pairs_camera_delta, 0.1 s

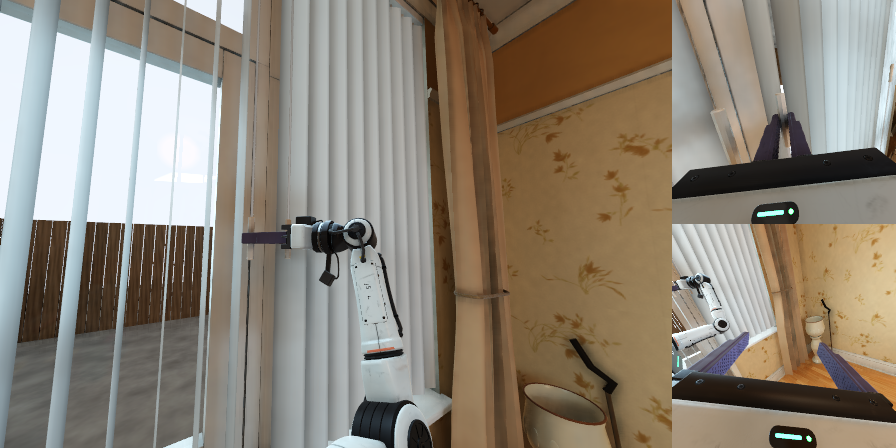R 397 173 -235, 14 24 96, 92 34 -21, 128. L -198 34 524, -95 3 30, -30 -9 -95, 16. Camera 1334, 0 -100 9

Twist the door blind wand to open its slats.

R: position x=+0 y=+0 z=+0 | L: position x=+0 y=+0 z=+1 rotation rx=+0.0 ry=+1.3 rz=-0.1 grip=+13
